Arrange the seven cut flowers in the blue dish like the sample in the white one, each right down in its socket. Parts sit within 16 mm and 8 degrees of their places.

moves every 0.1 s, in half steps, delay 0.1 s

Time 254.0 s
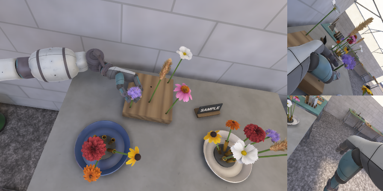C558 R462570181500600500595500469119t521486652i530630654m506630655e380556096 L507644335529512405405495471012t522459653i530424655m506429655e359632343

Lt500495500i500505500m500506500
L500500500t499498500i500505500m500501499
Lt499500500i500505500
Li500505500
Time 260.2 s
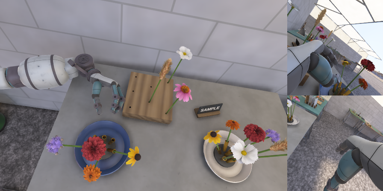C558 R462570181500600500595500469119t521486652i530630654m506630655e380556096 L485642321511521403406535497035t521470653i530414654m506414654e349642337

L581508573486468521500e538478507
L583508572485468523500e539474509
L583506572485468523500e541472508
L579506566488468521500e543474504
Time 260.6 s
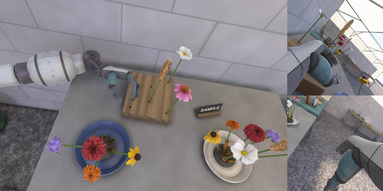C558 R462570181500600500595500469119t521486652i530630654m506630655e380556096 L505643339531513406406516471036t521470653i530414654m506414654e362635339

L575506559488470519500e539474501
L561506547489474516500e533478501
L546506536492478514500
L529504521495484511500
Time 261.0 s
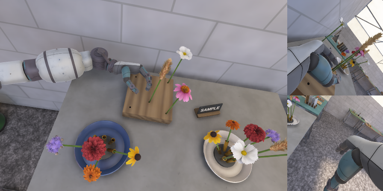C558 R462571181500600500595500469119t521486652i530630654m506630655e380556096 L519644350546509411411502454036t521470653i530414654m506414654e369631339

L518502511496490505500
L507502504499494502500
hold
L501500498
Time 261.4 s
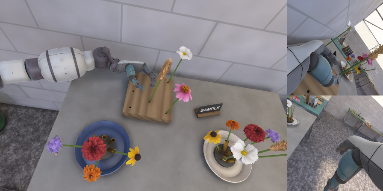C558 R462570181500600500595500469119t521486652i530630654m506630655e380556096 L523644354552509415415496447036t521470653i530414654m506414654e370630339

hold
Lt500497500i500501500m500501500
L505502491t500494500i500504500m500505500
L512504481499500502500t500494500
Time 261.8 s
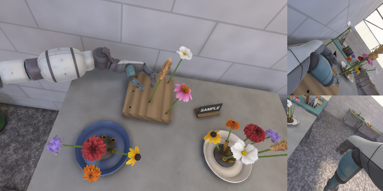C558 R462570181500600500595500469119t521486652i530630654m506630655e380556096 L523644353552509415415496447034t521469653i530414654m506414654e370630339

L519504470t500495500i500504500m500505500
L523504465t500496500i500504500m500505500
L520504466t500496500i500504500m500505500
L516504473500498500500t500496500i500504500m500505500
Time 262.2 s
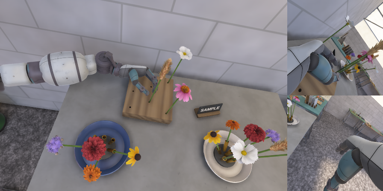C558 R462570181500600500595500469119t521486652i530630654m506630655e380556096 L527645347552510415415495447022t521463653i530420654m506421654e372631337

L511502482t500496500i500505500m500505500
L507500490t500496500i500505500m500505500
Lt500496500i500505500m500505500
Lt500496500i500505500m500505500
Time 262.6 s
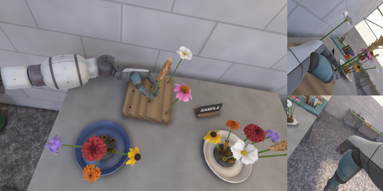C558 R462570181500600500595500469119t521486652i530630654m506630655e380556096 L530645344553510416416495447011t522458653i530426655m506427654e373632335

Lt500496500i500505500m500505500
Lt500496500i500505500m500505500
Lt499500500i500505500m501500500
Lt500499500m500501500
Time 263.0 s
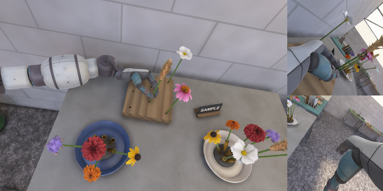C558 R462570181500600500595500469119t521486652i530630654m506630655e380556096 L530645344553510416416495446003t522455654i530431655m506432655e373632335

L500498500t500495498i499502499m500502499
L501490498t501491497i499502498m500503498
L501478498
L502460501t501493498i500503499m500504499
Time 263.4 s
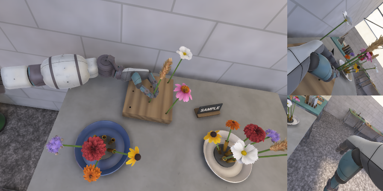C558 R462571181500600500595500469119t521486652i530630654m506630655e380556096 L530643343553510416416495446002t522454653i529432654m506431654e373631335

L502446501i500504499
L501438498t500494499
L494442492500502500500e482482532
L472454473500506500500e461494535
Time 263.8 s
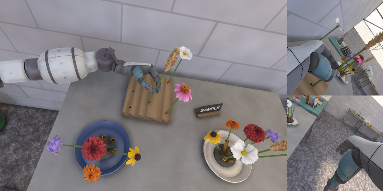C558 R462570181500600500595500469119t521486652i530630654m506630655e380556096 L530633343553510416416495446001t522454653i530432655m505433655e371629339

L448472450500510500500e439510530
L430486434499512498500e426520525
L421486427499514498500e425520520
L419490427499518498500e430520513
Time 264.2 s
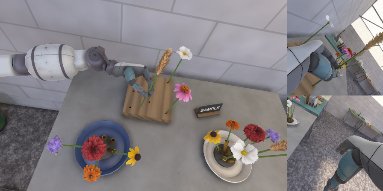C558 R462570181500600500595500469119t521486652i530630654m506630655e380556096 L516627330546510412412496453001t522454653i530432655m505433655e355630348

L420496425498520499500e437518509
L422496425496520499500e443518504
L422496425497522497500e446518501
L424498430499522498500e451520496
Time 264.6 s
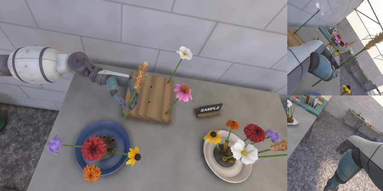C558 R462570181500600500595500469119t521486652i530630654m506630655e380556096 L498626313534508406406496466001t522454653i530432655m505433655e342633350

L430498434499520498500e456518494
L439496443497516497500
L451498455497512497500
L467502470499510498500
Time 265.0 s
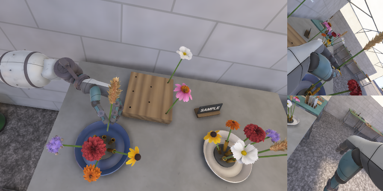C558 R462570181500600500595500469119t521486652i530630654m506630655e380556096 L485625301524507403403497476001t522454653i530432655m505433655e333637349

L480500482500508500500
L492500491
hold
L500500500498502499500
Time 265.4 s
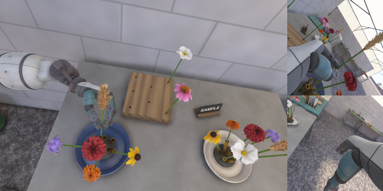C558 R462570181500600500595500469119t521486652i530630654m506630655e380556096 L482625298521507402402497479001t522454653i530432655m505433655e332637348

hold
hold
L500506500502500494500
L498512499503500490500
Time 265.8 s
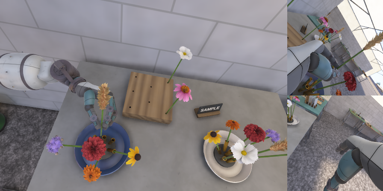C558 R462570181500600500595500469119t521486652i530630654m506630655e380556096 L482625298520506402402499480001t522454653i530432655m505433655e332638347

L498518499503500488500
L498518501503500488500
L499520502502500492500
L500516500502500494500
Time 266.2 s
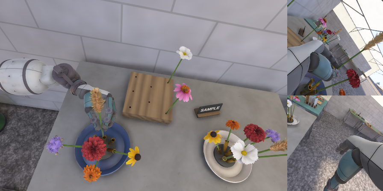C558 R462571181500600500595500469119t521486652i530630654m506630655e380556096 L481629298520507402402506480001t522454653i530432655m505433655e332644341

L501518498
L501520498
L501526498
L500532500
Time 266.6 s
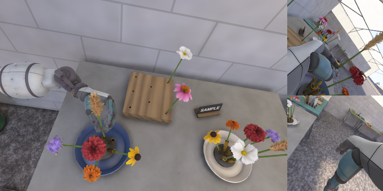C558 R462570181500600500595500469119t521486652i530630654m506630655e380556096 L482634298520507402402508480001t522454653i530432655m505433655e332646338

L500536500
L500536500
L500528500e500506494
L502520501
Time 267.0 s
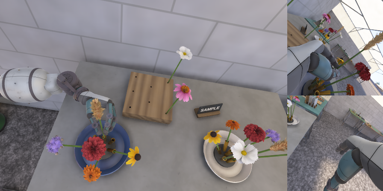C558 R462570181500600500595500469119t521486652i530630654m506630655e380556096 L482641298520507402402508480001t522454653i530432655m505433655e332648335

hold
L500502500
hold
Lt498494498
